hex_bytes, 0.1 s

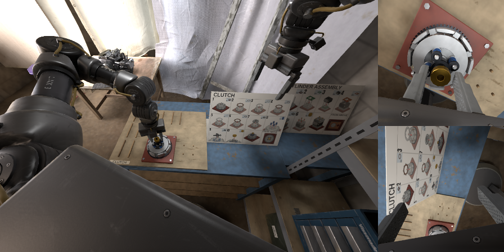R 280 269 392, 0 100 0, 36 0 -93, 110. L -165 549 346, 1 100 0, 97 -1 25, 39. Base. Head 24 52. Camera 671, 0 79 62, 100 0 0

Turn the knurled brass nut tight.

8008008008008008000007FC7FD80280180355DA55800800800800800
